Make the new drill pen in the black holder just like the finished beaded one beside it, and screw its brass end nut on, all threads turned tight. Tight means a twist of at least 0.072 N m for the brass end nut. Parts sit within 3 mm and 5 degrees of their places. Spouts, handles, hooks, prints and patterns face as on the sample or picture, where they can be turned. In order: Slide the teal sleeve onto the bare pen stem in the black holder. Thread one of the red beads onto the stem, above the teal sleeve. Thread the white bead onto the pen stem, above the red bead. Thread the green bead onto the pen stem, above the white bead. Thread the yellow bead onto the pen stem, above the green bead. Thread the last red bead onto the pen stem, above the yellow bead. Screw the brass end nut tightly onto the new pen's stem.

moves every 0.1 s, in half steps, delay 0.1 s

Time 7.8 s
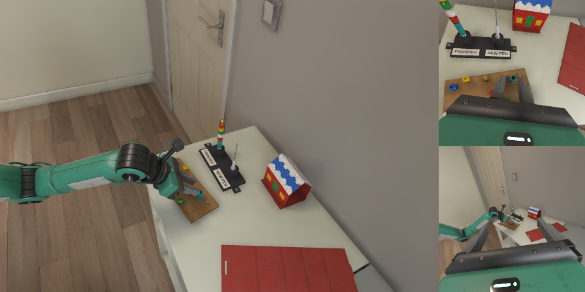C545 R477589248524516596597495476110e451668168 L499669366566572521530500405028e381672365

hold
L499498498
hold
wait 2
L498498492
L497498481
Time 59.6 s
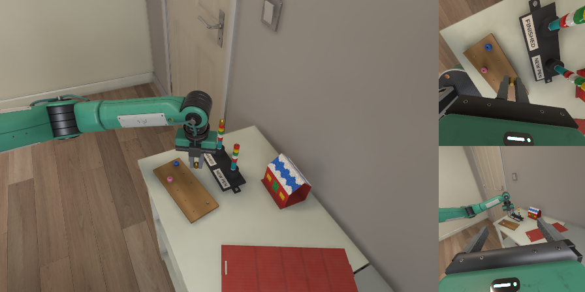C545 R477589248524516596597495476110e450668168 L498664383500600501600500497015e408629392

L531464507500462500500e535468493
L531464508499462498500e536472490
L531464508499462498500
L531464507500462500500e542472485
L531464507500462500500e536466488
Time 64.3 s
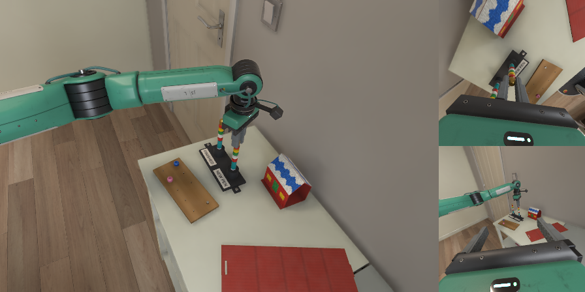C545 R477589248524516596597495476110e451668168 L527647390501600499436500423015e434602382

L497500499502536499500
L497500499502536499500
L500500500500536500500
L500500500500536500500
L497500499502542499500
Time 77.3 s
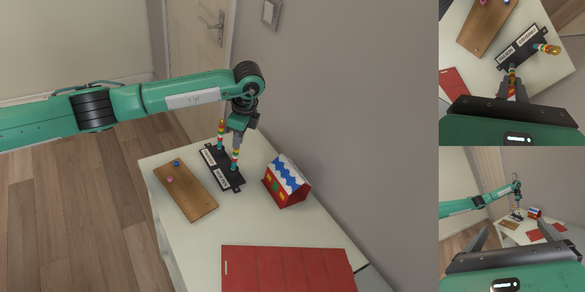C545 R477589248524516596597495476110e451668168 L527648390499600500555500584015e436608378

L497498499502610499500
L497498499502610499500
L498498501500610500500
L498498501502612499500
L499498498502612499500
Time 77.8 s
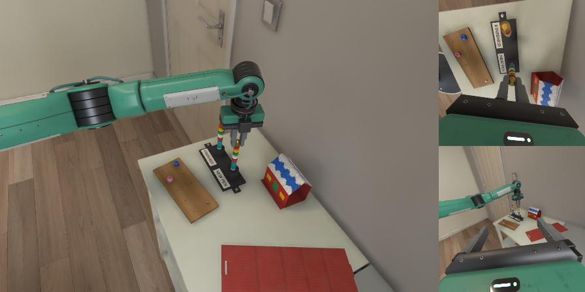C545 R477589248524516596597495476110e450668168 L527648390499600501600501507015e436607379

L499498498501610497500
L499498498499612498500
L499498498499612498500
L499498498502610499500
L499498498501612497500
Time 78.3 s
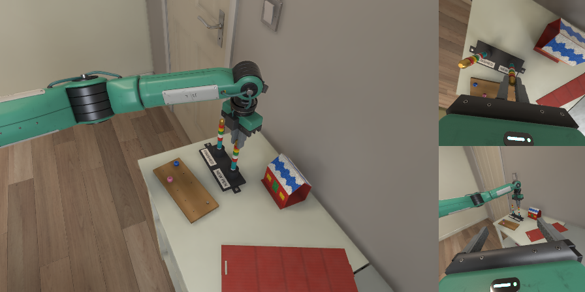C545 R477589248524516596597495476110e450668168 L527648390500600501556500417015e435605381

L497498499501612497500
L497498499502610499500
L499498498502612499500
L499498498502612499500
L497498499502612499500e506500495
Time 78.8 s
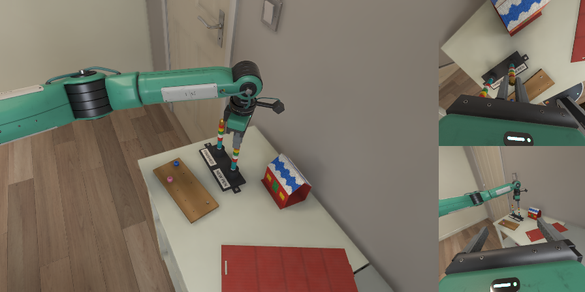C545 R477589248524516596597495476110e450668168 L527648390501600500447500415015e434602382

L497498499502606499500
L497498499502580499500
L497498499502552499500
L499498498499540498500
L499498498499536498500
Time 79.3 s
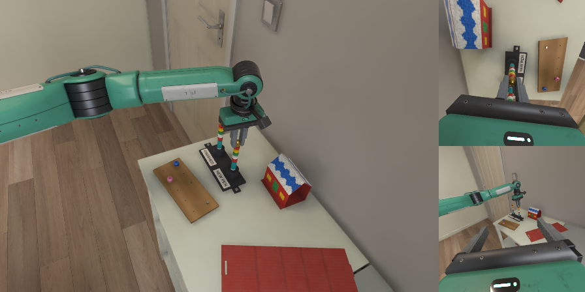C545 R477589248524516596597495476110e450668168 L527648390500600499403500474015e434602382

L499498498502536499500
L499498498502542499500
L499498498501568497500
L499498498501594497500
L499498498501608497500
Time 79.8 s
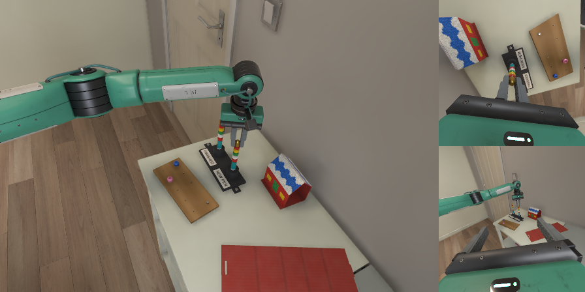C545 R477589248524516596597495476110e450668168 L527648390500600499401500514015e434601382

L499498498502610499500
L497498499502598499500
L497498499500582500510
L497498499500550500500
hold
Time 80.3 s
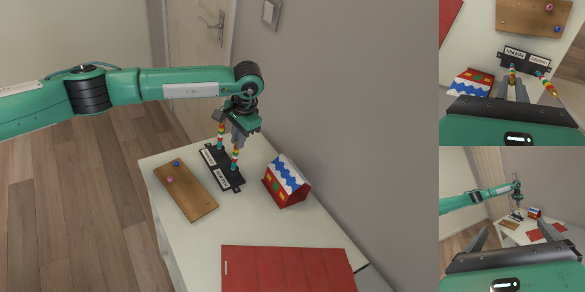C545 R477589248524516596597495476110e450668168 L527648390499600499456500590025e434599382

L497496499500470500500
L497496499500430500500
L498498496500406500500
L498498496500396500500
L497498499500388500500
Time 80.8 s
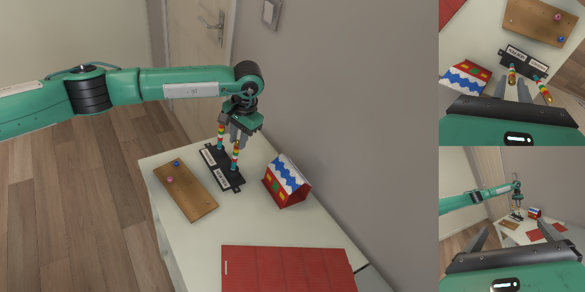C545 R477589248524516596597495476110e450668168 L527648390499600499424500565025e434599382

L497498499500388500500e503514494
L499498498499390498500
L499498498497388499500
L497496499498388501500
L496498497498388501500
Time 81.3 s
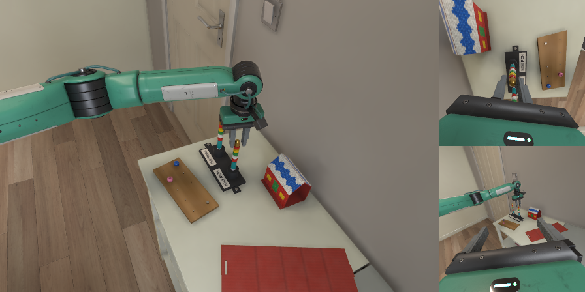C545 R477589248524516596597495476110e451668168 L527648390501600499405501468025e434602382

L498498496500388500500
L497498499501390502500
L497496499500390500500
L497496499500390500500
L497496499500388500500
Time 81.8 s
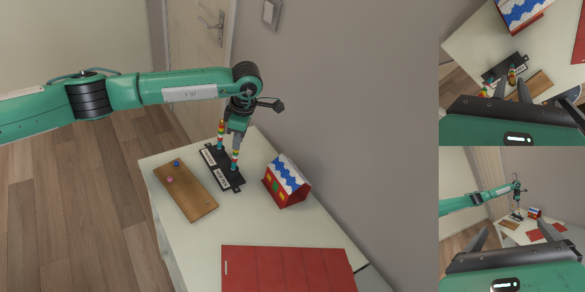C545 R477589248524516596597495476110e451668168 L527648390501600500480500402025e434603382

L499498498498388501500e512512485
L498498496498390501500
L496498497500390500500
L497496499500398500500
L497498499500414500500
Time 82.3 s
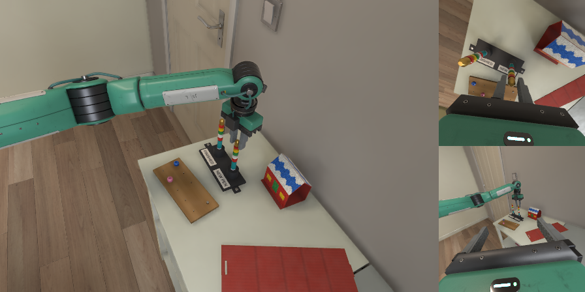C545 R477589248524516596597495476110e451668168 L527648390500600501575500433025e435606381

L498498496500450500500
L497498499500482500500
L497498499
hold
L498496496500502500475
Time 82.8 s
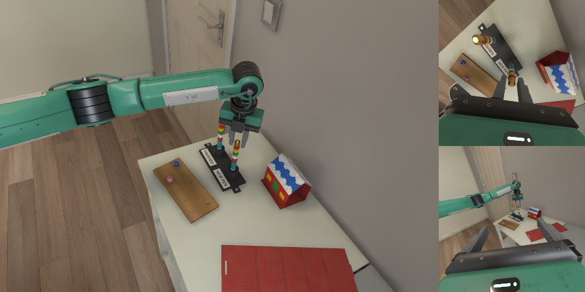C545 R477589248524516596597495476110e451668168 L527648390500600501595500469025e435606380

L497496499500504500500
L497498499500512500500
L497498499500546500500
L497498499502584499500
L497498499502602499500
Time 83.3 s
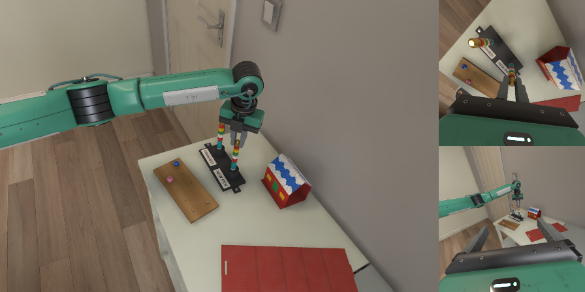C545 R477589248524516596597495476110e451668168 L527648390500600501584500446015e435606381

L499498498502606499500
L499498498502610499500
L499498498502610499500
L497498499502608499500
L497498499502608499500
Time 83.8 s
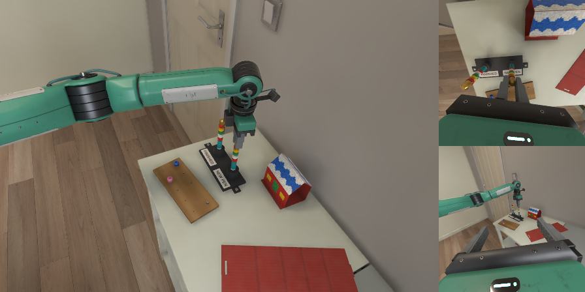C545 R477589248524516596597495476110e451668168 L527648390501600500500500400015e434603382

L497498499502610499500
L497498499502610499500
L497498499502610499500
L499498498502610499500
L499498498502610499500
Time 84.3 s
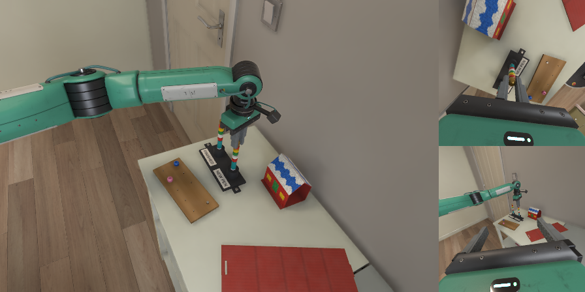C545 R477589248524516596597495476110e451668168 L527648390501600499420500439015e434602382

L499498498502608499500
L497498499501610497500e509502495
L497498499501606497500
L499498498502594499500
L499496498500578500500
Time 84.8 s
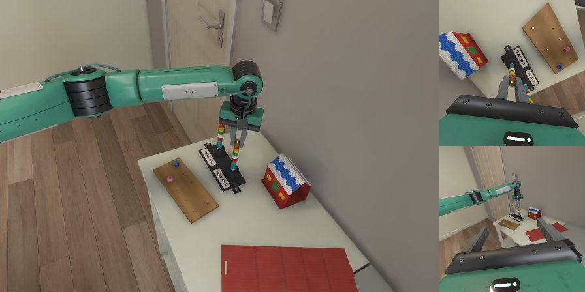C545 R477589248524516596597495476110e451668168 L527648390500600499406500535015e434601382

L499496498500550500500
L499496498500526500500
L496496497501516497500
L496498497501514497500
L497498499500512500500
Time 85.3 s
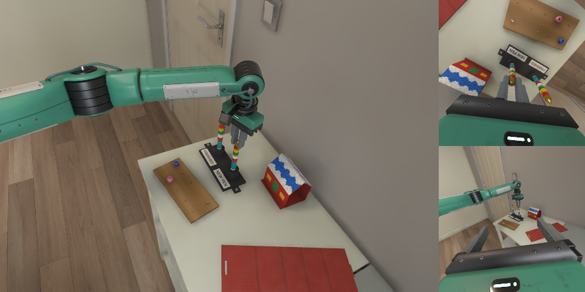C545 R477589248524516596597495476110e451668168 L527648390499600499430500571015e434600382

L499498498500512500500
hold
hold
L497498499500500500521
hold
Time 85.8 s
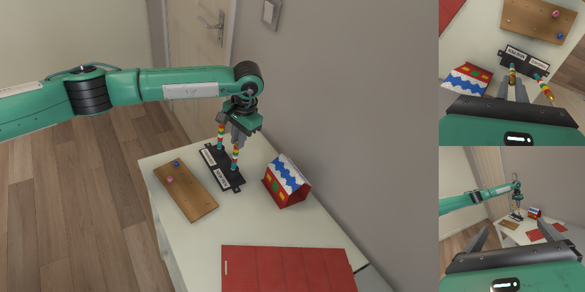C545 R477589248524516596597495476110e451668168 L527648390499600499435500576015e434600382

hold
hold
L496494497
L498488496
L499478498
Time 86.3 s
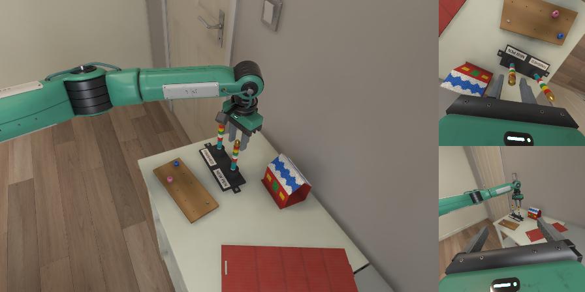C545 R477589248524516596597495476110e451668168 L527648390499600499435500576036e434600382

L496462497
L490448494
L475454486
L460470480
L452484478
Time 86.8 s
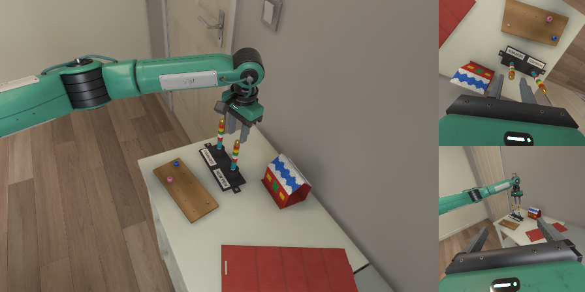C545 R477589248524516596597495476110e451668168 L525639389499600499435500576036e432596385

L452492478
L463498481
L477498487
hold
L497498495
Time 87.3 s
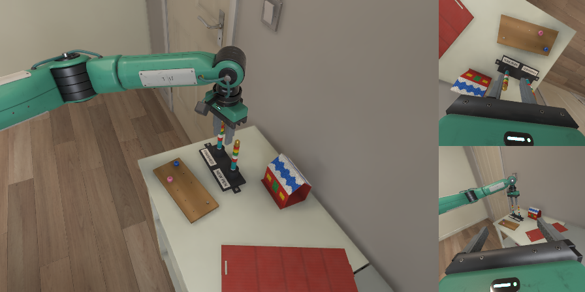C545 R477589248524516596597495476110e451668168 L515637384500600500435500576036e423598392

L498498496
hold
hold
hold
hold
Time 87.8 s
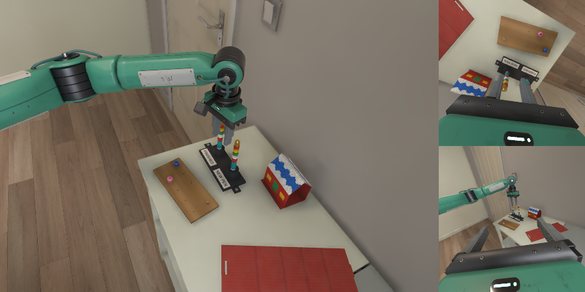C545 R477589248524516596597495476110e451668168 L515637384499600499435500576036e423598392

hold
hold
hold
hold
hold
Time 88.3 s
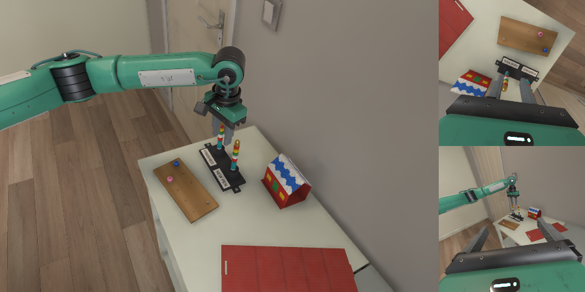C545 R477589248524516596597495476110e451668168 L515637384499600499435500576036e423598392

done
